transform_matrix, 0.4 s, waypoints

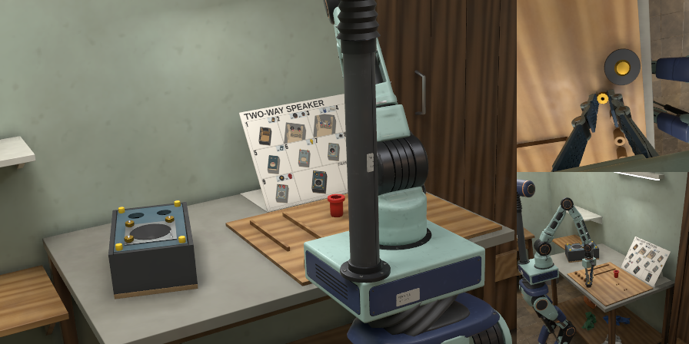R 336 -146 35, 0 0 -100, -100 -10 0, 21. Base. Camera -1165 812 796, 87 -39 -31, -43 -90 -7
matrix: 0.096 -0.995 -0.002 0.336 -0.995 -0.096 0.001 -0.146 -0.001 0.002 -1.000 0.035; gripper: 0.021
base: 0.000 0.000 0.000

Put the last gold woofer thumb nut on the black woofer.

matrix: 0.161 -0.987 0.000 0.337 -0.987 -0.161 0.001 -0.140 -0.001 0.000 -1.000 0.079; gripper: 0.008
